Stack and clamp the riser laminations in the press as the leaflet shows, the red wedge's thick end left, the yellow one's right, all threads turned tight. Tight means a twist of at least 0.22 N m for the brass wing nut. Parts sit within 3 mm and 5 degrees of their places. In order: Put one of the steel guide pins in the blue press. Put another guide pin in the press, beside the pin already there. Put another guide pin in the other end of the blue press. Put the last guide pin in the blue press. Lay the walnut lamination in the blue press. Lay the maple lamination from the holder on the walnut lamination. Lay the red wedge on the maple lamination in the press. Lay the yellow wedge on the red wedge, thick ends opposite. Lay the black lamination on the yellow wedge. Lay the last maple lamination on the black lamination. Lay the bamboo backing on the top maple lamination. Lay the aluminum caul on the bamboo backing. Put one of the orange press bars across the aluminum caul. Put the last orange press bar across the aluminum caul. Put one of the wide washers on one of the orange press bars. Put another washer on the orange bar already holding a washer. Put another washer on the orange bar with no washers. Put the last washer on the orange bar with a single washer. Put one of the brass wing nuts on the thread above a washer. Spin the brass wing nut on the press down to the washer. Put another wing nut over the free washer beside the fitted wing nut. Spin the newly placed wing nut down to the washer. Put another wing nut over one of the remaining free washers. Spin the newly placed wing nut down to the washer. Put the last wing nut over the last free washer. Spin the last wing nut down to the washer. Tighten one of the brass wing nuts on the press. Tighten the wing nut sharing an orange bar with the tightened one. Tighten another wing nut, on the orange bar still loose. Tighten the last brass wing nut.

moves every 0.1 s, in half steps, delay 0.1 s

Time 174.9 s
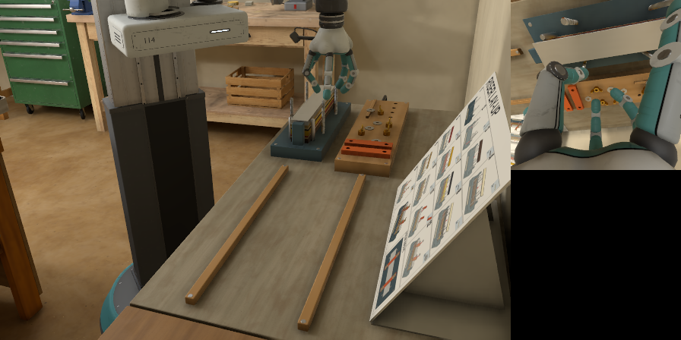C526 R545594550500600501597500526049t500468646i613463629m519526646r480527646l387463629e484451567

R537532401498418500500t500507497i496501503m496496498r503496498l502501502
R537542403498420500500t500499500i501500500m499500500r501499500l500500499
R537542405498424498500t500498501i501500499m500500501
R531540417498432498500l499499499
R524536433498444500500r500500501
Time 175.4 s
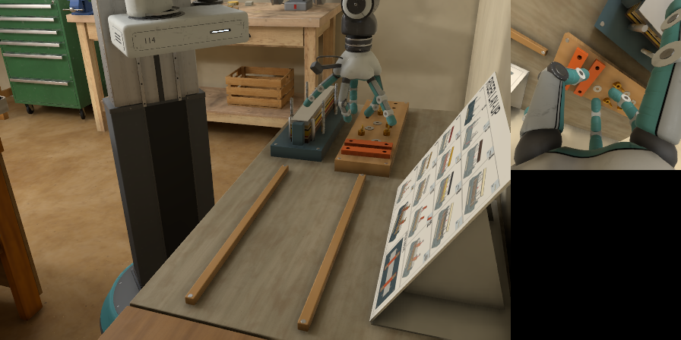C526 R555603526500600501560500580046t500469646i612464630m518525646r481526646l388464630e492462556

R517530451498458500500
R511528466498470498500
R504524484498484498500
R500520494
R498512500
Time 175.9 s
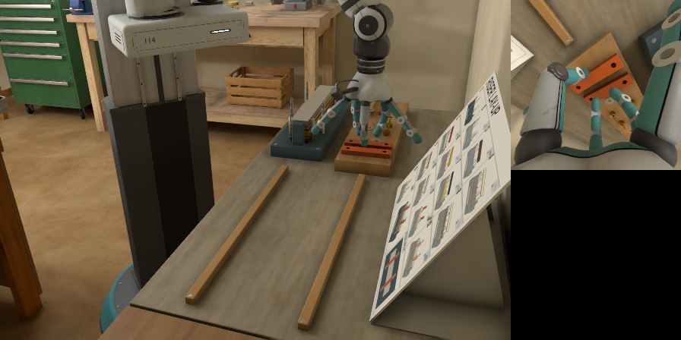C526 R559612515500600500533500594047t500468647i613464629m518525647r481526647l387463629e498473548

R498504500500500500500
hold
hold
R498496502500500498500
hold
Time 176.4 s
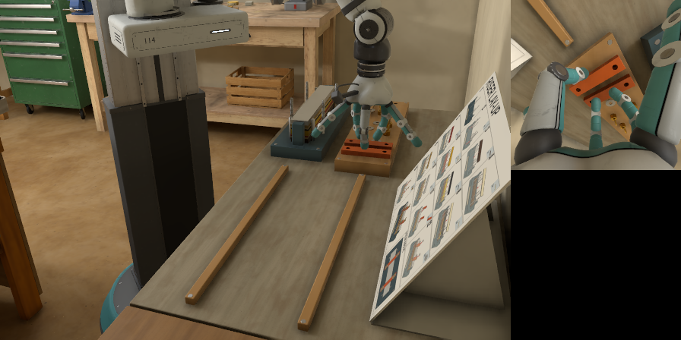C526 R559613515500600500533500594047t500468647i613464629m518525647r482526647l387463629e499474547

hold
hold
R498502502t500504500m498497500r502497500
R498504502t500506500m497495500r503496500
R498506502r503496500
R498508500t500503499m498497499r501498499
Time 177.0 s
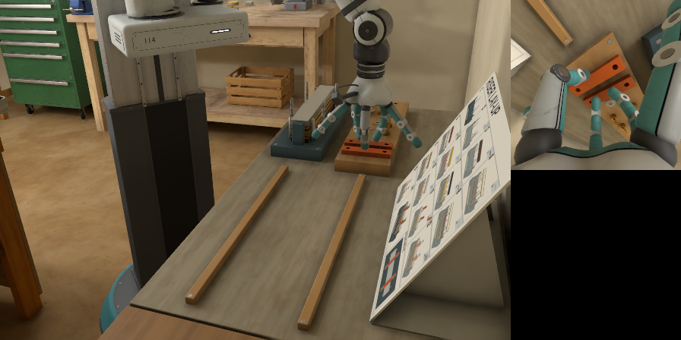C526 R559614516500600500533500594038t500473647i613464629m516522647r484523647l387463629e499475547

R496514500r501498500
R496520502
R496520502
R498516502
R498510502
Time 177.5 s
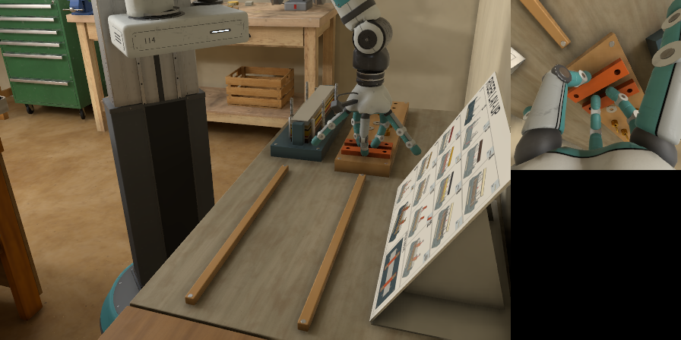C526 R559618515500600500533500594033t500474646i613464629m515519646r485519646l388463629e500478546

Rm500502501r499503501
R496504502
Rm500502501r500502501
Rt500504501m498498501r503498501
Rt500507501m496495501r505495501
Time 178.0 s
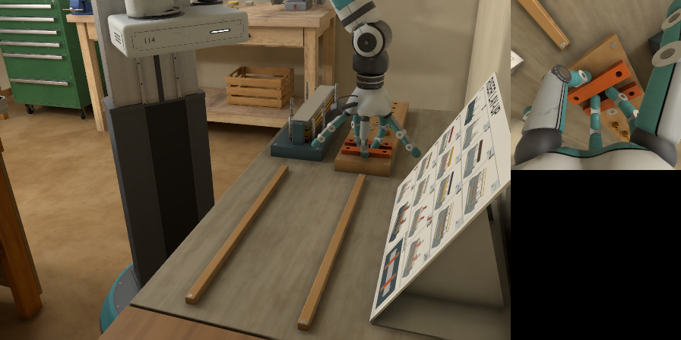C526 R559619515500600500533500594032t500475646i613464629m514519646r486518646l388463629e501478546

Rt500510501m494493501r506493501
Rt500501498m499500499r501500499
Rt500505495i496501504m498497496r502496496l502501502
Rt500510492i494502505m496493493r504493493l505502505
Rm497493495r503493495l507503506
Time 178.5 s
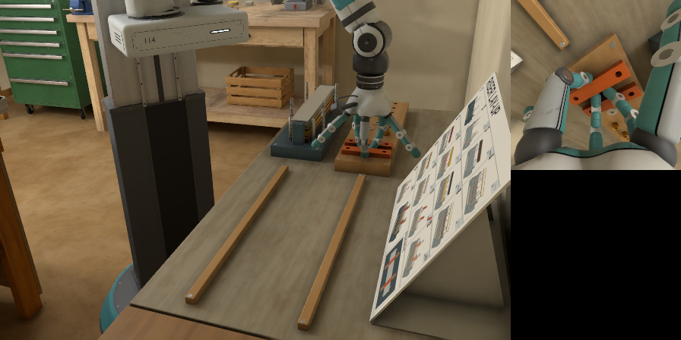C526 R559620515500600500533500594024t500478646i610464631m511516645r489516645l389464631e501478546

Rt500511495i494502505m497493497r503493496l507503506
Ri494502505l506502505
Ri494502505m498493497l506502505
Ri494502504r503492497l506502504
Ri494502504r502492497l504501503
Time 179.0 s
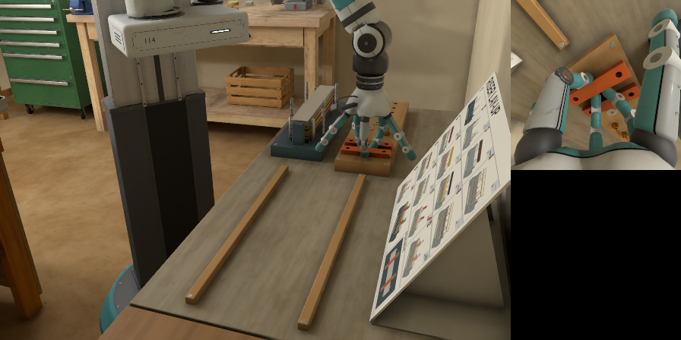C526 R559620516500600500533500594024t500479646i601467639m511516645r489516645l399467639e501478546

R498494502i494502504
R498482502i493502504r502492496l503501502
R498466502m499493497l501500500
R496446502
R492434508i497501501m499492497l501500500
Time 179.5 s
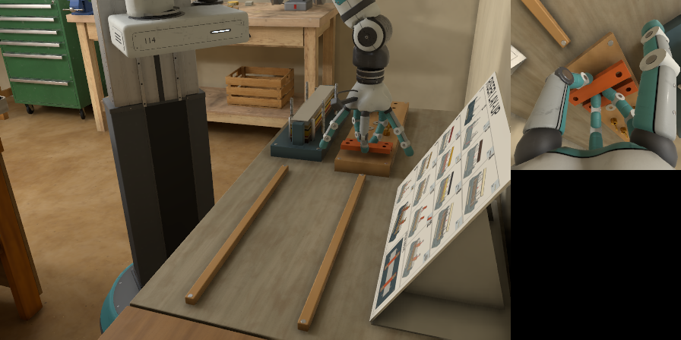C526 R559613516500600500533500594024t500478646i593470643m511516645r489515645l402468641e498474548

R475434529i497501501l504501502
R456442555i497501501r501492496l505502503
R442446572500502502500l505502503
R436448582
R431452586
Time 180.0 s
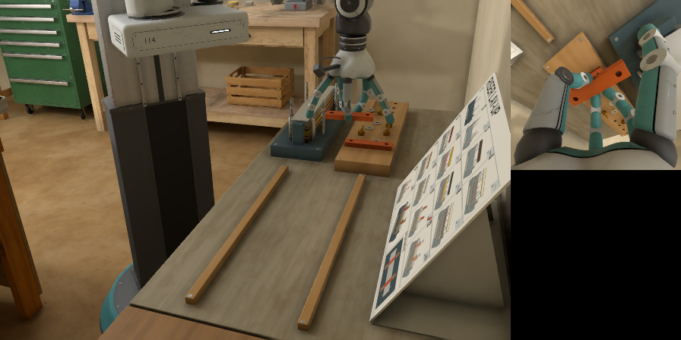C526 R549599528500600500534500594024t500478646i590471645m511515645r489515645l407470643e490460555

R429460588500502500500
R433472584
R440484576
R452496559m500492497r500491497l502500500
R465504543
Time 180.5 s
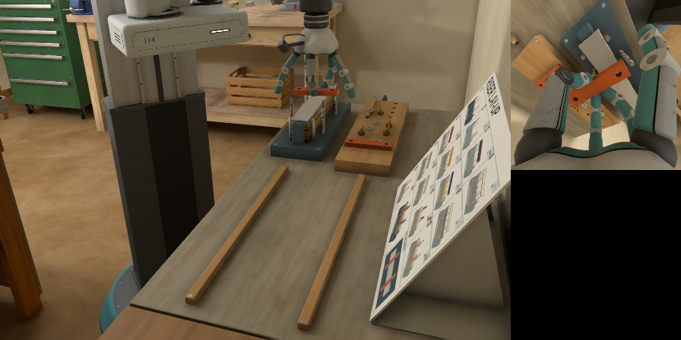C526 R532592550500600499535501594024t500478646i589471645m511515645r489515645l408470644e476447568

R479512523
R490516508t500512494l502501501
R496510502
R498500500502502500500
hold
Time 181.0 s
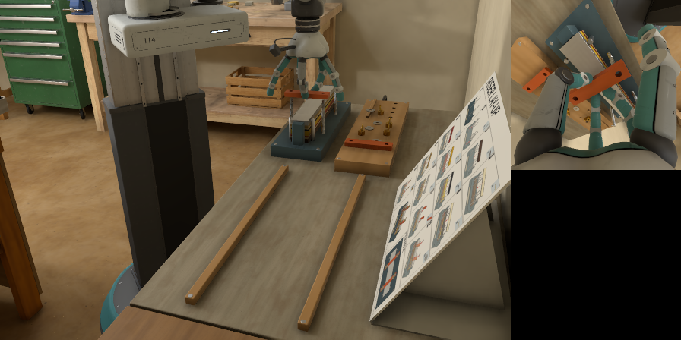C526 R529595555500600500535500594024t500478646i589471645m511515645r488515646l411471645e476446570

R498498500500500500500
hold
hold
hold
R498500502500498500500
R498504502498496500500m501492497r500491496
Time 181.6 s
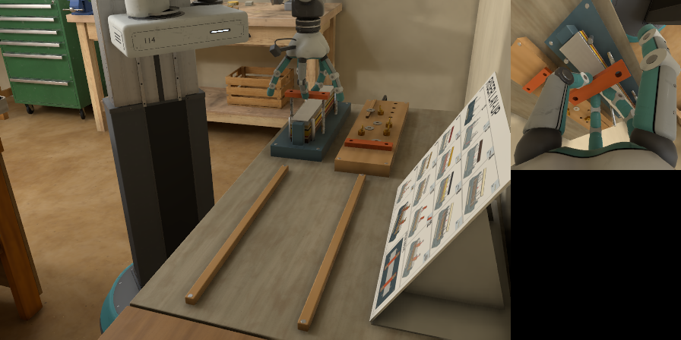C526 R529596555500600500535500593024t500478646i589471645m511515645r488515646l411471645e476446570

R498506502
R498506502
R498504500
R498504500
hold
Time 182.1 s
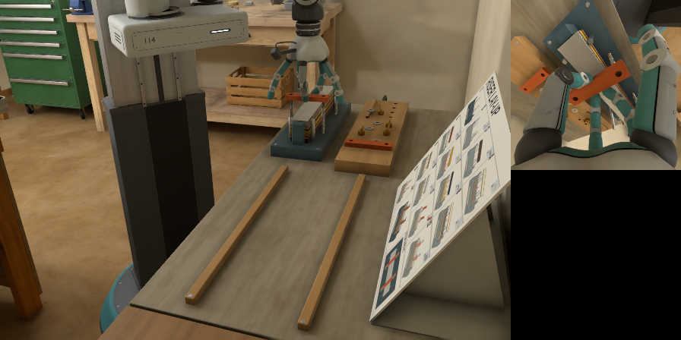C526 R529598555500600499534501594024t500478646i589471645m512515645r489515645l411471645e479448569

hold
hold
R498506500m502492498r499491497
R498516500
R498520500
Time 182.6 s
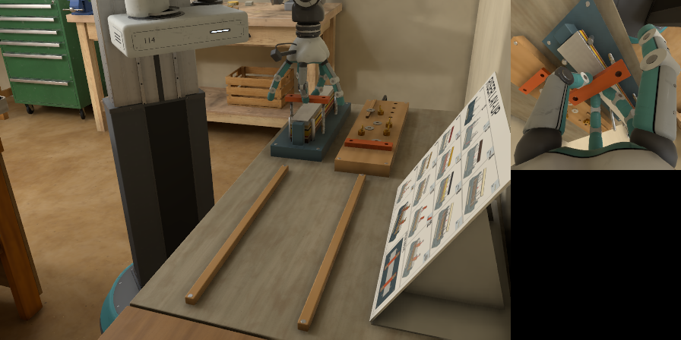C526 R529599555500600499534501594024t500478646i589471645m512515645r488515645l411471645e479448569

R498520500
R496516502
R496510502
R498504500
hold
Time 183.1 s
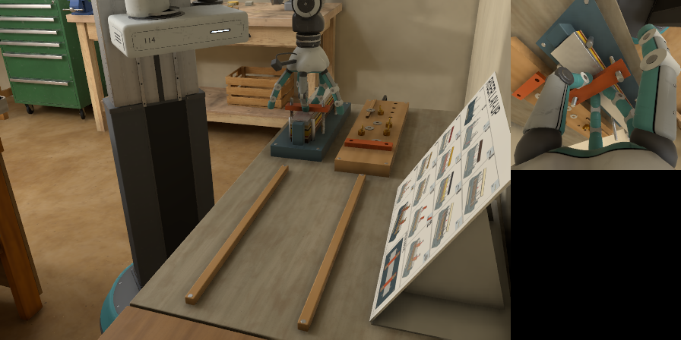C526 R529604555500600499534501594024t500478646i589471645m512515646r488515646l411471645e484451568

hold
R496500502t500509496m500495498r500494498
Rt500503498m500498499r500498499
Rt500499500m501500500r500501500
R498500500m501501500r499501500
Rt500499500
Rt500499500m502501500r498501500
Rt500497500m503503500r497502500
Rt500496500m503503500r497503500
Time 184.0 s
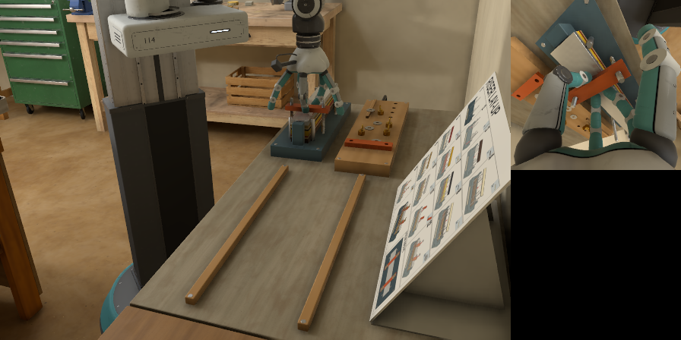C526 R529605555500600499534501594028t500476646i589471645m513517646r487517646l411471645e484451568

Rt500496500m503503500r497503500
hold
R498496500m502502501
R498482500r498502501
R500464498t500497501i519494488m503505501r497505501l481494488
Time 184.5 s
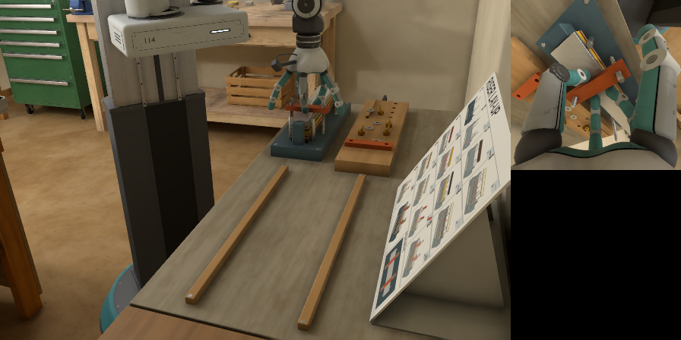C526 R529604555499600499534501594036t500472646i589471645m516520646r485519646l411471645e484451568

R512448488t500496501m503506501r497506501
R531442473
R560460448i510497492m501503500l490497493
R580488430i507498494l494498495
R586524425502502500500l495498496
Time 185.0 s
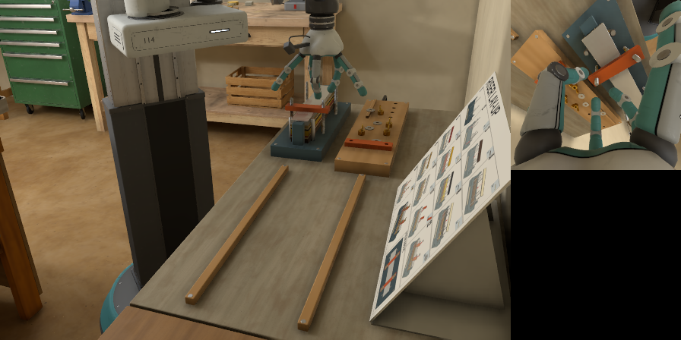C526 R539593547500600499534501594047t500468647i609465632m519526647r482525647l391465632e479448567

R582548428
R572556436l496499497
R562554446l498500498
R545546461l499500499
R529536473
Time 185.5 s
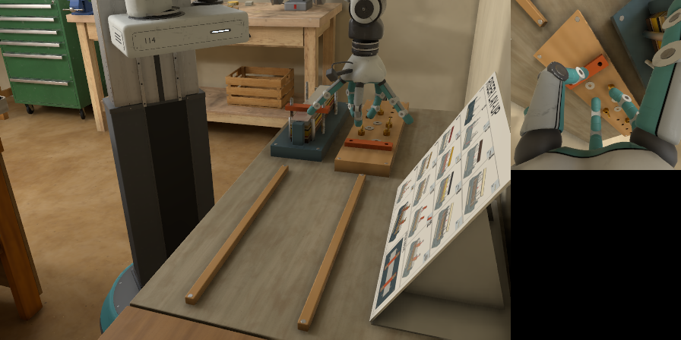C526 R559606529499600501535500594047t500468647i613464629m519526647r482525647l388464630e496465556

R514528486l498499497
R504522496
R500512500l497499497
Rl498499498
hold
